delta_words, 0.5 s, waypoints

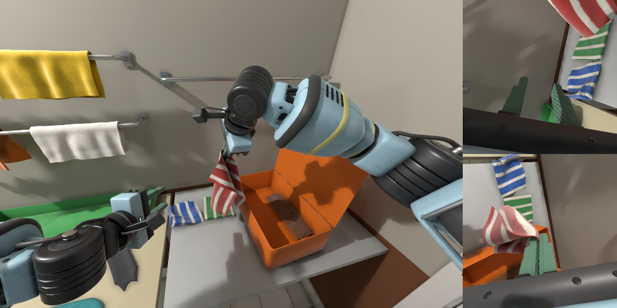R -14 209 399, -23 82 52, -22 -57 80, 2. L -195 312 315, 15 33 93, 8 93 -35, 37. Base. Head -4 29. Camera 1349, 0 48 88, 100 0 0

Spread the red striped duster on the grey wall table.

R right 0 close 2 B500500500
